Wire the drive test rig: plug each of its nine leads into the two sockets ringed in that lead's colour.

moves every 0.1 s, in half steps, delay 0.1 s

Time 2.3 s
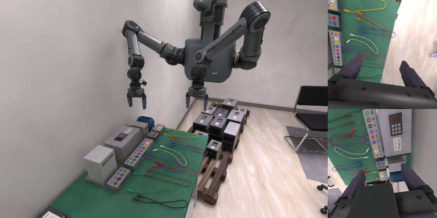C526 R453622502500600500408500538094e444507562 L546615481500600500592500462094e601495467

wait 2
L500500500500498500500
L499498502502492501500
L496498502503486502500
L496498502505482504500
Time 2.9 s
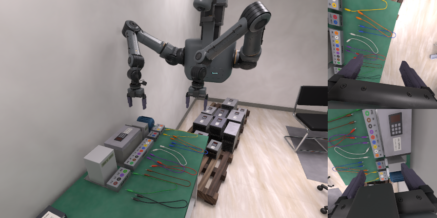C526 R453622502500600500408500538094e444507562 L545615481499600501594501466094e602495466

L496498502504478505500
L496496502505472506500e520514478
L494494501508466506500
L493494499509462507500
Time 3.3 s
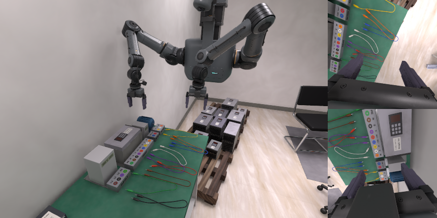C526 R453622502500600500408500538094e444507562 L544614482494600505599506488094e606498461

L493494499511458506500e529524472
L494494498511454506500
L494492495512448507500e537530468
L495492494515442507500e541534466
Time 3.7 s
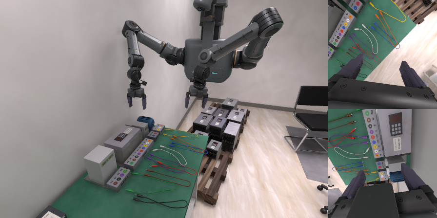C526 R453622502500600500408500538094e444507562 L543613481486599510596511524094e613503455

L496492489519438505500e545538469
L497492488519436505500e548538471
L499492484520432503500e550542471
L503494480523428503500e554544473
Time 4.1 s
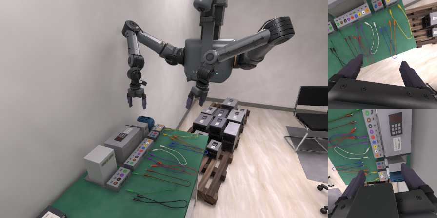C526 R453622502500600500408500538094e444507562 L542611478477596515573507568094e624512448

L506496476524426501500e557546476
L508496473526422500500e557548479
L513498470528418499500e561550484
L517500465531418499500e564552489
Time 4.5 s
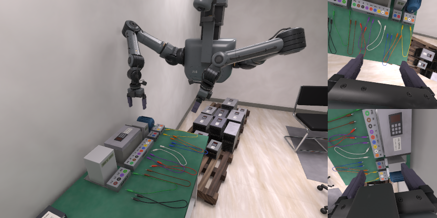C526 R453622502500600500408500538094e444507562 L544610472467593517522490597094e637522444

L521504463532416497500e565554492
L526506460534414496500e565552497
L532508459535414494500e566550503
L539512457535412494500e567552509
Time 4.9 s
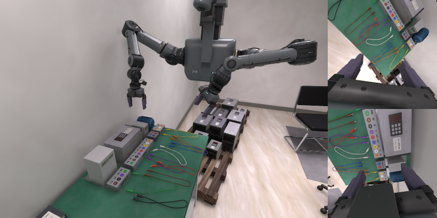C526 R453622502500600500408500538094e444507562 L549611465459590517466468589094e648531443

L543514457536410493500e566548513
L547516456536412493500e568546517
L553520458536412493500e566544523
L560524458536412493500e569538528
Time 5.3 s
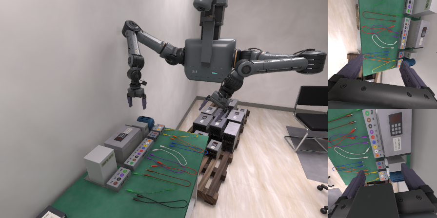C526 R453622502500600500408500538094e444507562 L559614455454588511420453537094e663542446

L563524461536412493500e564536532
L568524461533414493500e559530538
L570526466532416492500e555526537
L575526469532418492500e553520539
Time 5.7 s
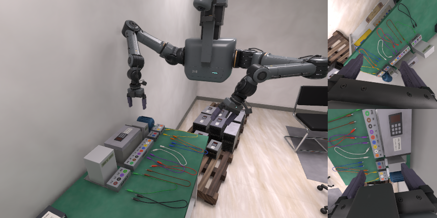C526 R453622502500600500408500538094e444507562 L573619447453588504416457467094e677550453

L576526473531420493500e553518543
L577526476526422492500e548514545
L579526480525424491500e543510543
L576522483523428493500e540508543
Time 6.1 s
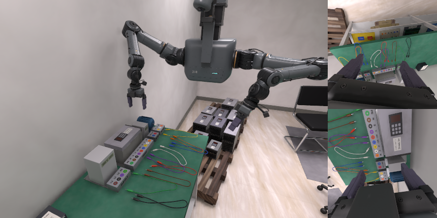C526 R453622502500600500408500538094e444507562 L590625441458591496450474417094e688554462

L577520486521432493500e538506545
L573518491518436493500
L571516494515440494500
L566514496514444495500
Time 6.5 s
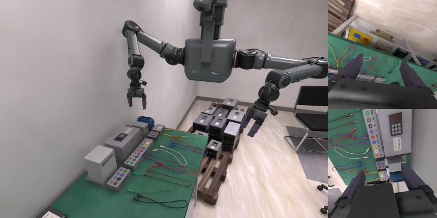C526 R453622502500600500408500538094e444507562 L607629438466594491498489401094e697555472

L562512498512450494500
L557510499509454495500
L551508499508460496500
L544506502508466496500
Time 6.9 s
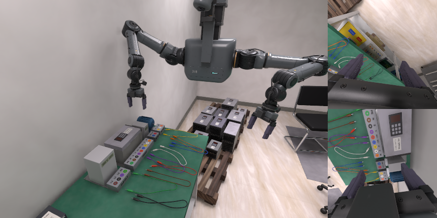C526 R453622502500600500408500538094e444507562 L622632438474596487538498407094e703554481

L537504501505470496500
L530504500504476498500
L524504501502482497500
L517502501502488497500
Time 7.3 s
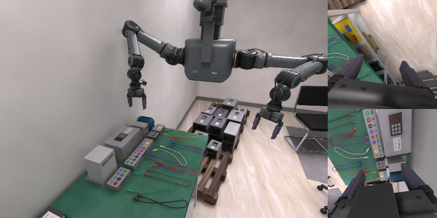C526 R453622502500600500408500538094e444507562 L628633438478597486553500415094e705553484

L509500502501494498500
hold
L500500500
L500500500500500500500
hold
L500500500
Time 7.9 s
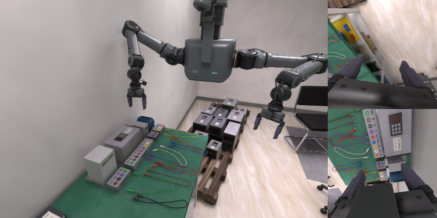C526 R453622502500600500408500538094e444507562 L630633438480597486557500418094e705553485

R508488493498498499500
R527462475494492498500
R553426455488482496500
R577390443485474493500
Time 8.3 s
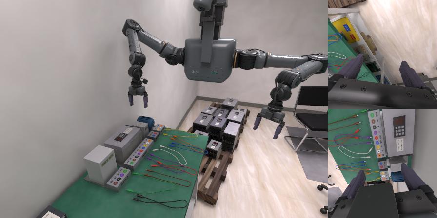C526 R457616499501600497406502534094e445505562 L630633438480597486557500418094e705553485

R599364450484466495500
R613350469484458498500
R619352494486456502500
R615366518489456507500
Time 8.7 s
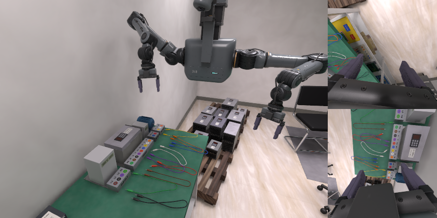C526 R483582490506599484400506502094e456491571 L630633438480597486557500418094e705553485

R601388536493460512500e549462551
R583414544496466515500
R561440542499474512500
R537466531501484508500
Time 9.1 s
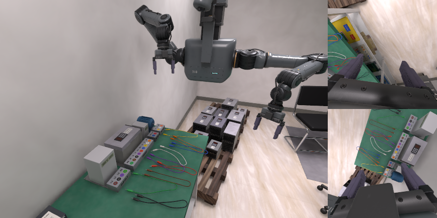C526 R501562499500598481403496477094e466484582 L630633438480597486557500418094e705553485

R518484516501492506500
hold
hold
hold
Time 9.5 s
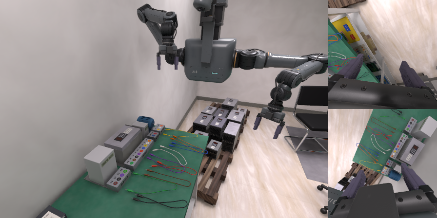C526 R504560501498598481404493473094e468482583 L630633438480597486557500418094e705553485

hold
hold
B499499495
B496498487
B493497477
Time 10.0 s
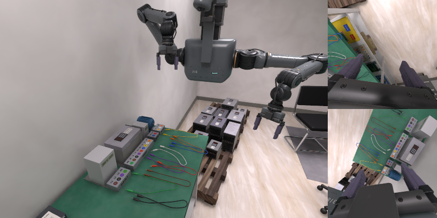C526 R503560501498598482404493474094e468483584 L629633438480597486557500418094e705553485

B490496467
B488494458
B486493451
B483492444
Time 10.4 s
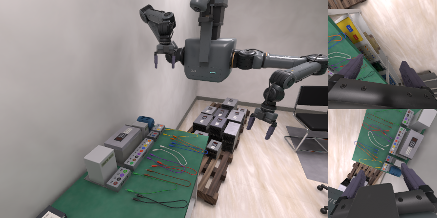C526 R497560515496598482401493485094e473483604 L615633438478597489547500412094e694553474

B481492437
B480491431
B479491427
B477491424
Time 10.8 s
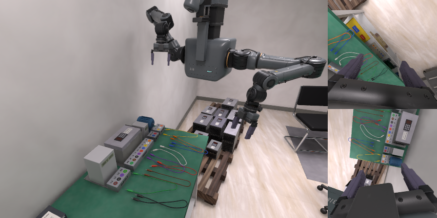C526 R491560541493598483400493505094e485483634 L591633442477597493528500404094e675553461

B477490422
B477490420
B476490420
B477490422
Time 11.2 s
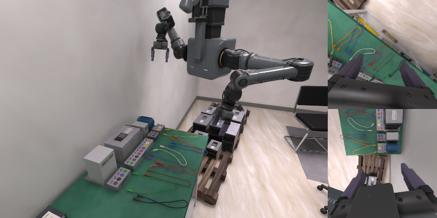C526 R490560573489598485404493529094e507483665 L564633453475597499504500400094e649553451

B478490424
B479491428
B480492433
B482492439
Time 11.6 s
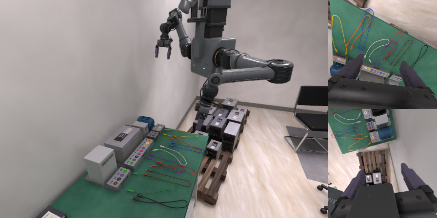C526 R497560602486598488413493549094e534483688 L541633469476597505482500402094e625553448

B484493445
B486494452
B488495461
B491495470
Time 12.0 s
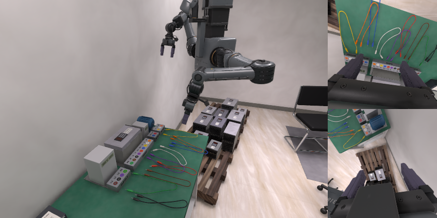C526 R504560620484598490422493562094e550483698 L529633481477597508467500405094e611553448

B494497479
B497498488
hold
hold
